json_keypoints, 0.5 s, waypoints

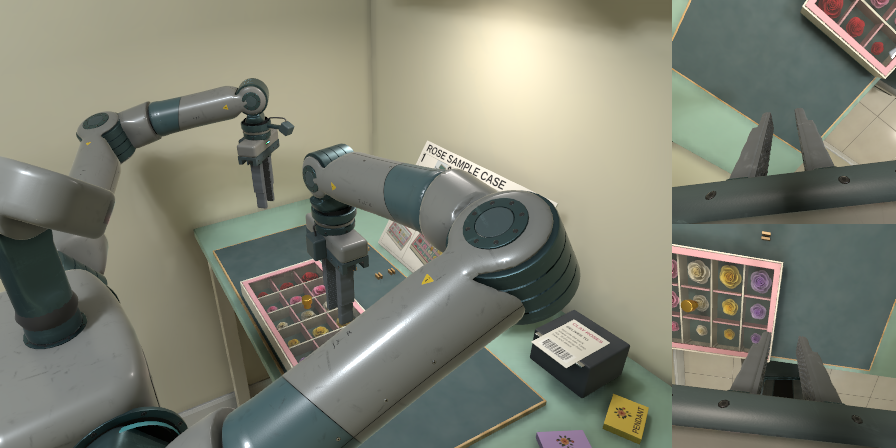R 456 -5 171, 1 1 -100, -13 -99 -1, 34. L 561 462 169, 0 0 -100, -80 -60 0, 30. Base. Camera 76 -582 727, 48 73 -49, 82 -57 -5
{"right": {"points": [455.1, -5.9, 291.2, 459.7, 22.2, 171.5, 452.5, -31.3, 170.8]}, "left": {"points": [561.1, 461.8, 289.0, 541.1, 447.0, 169.0, 580.9, 476.7, 168.9]}, "base": [0.0, 0.0, 0.000]}

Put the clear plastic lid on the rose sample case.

{"right": {"points": [447.2, -47.8, 298.4, 450.9, -20.6, 178.5, 443.6, -74.1, 178.4]}, "left": {"points": [561.2, 461.8, 288.9, 541.2, 447.0, 168.9, 581.1, 476.7, 168.9]}}
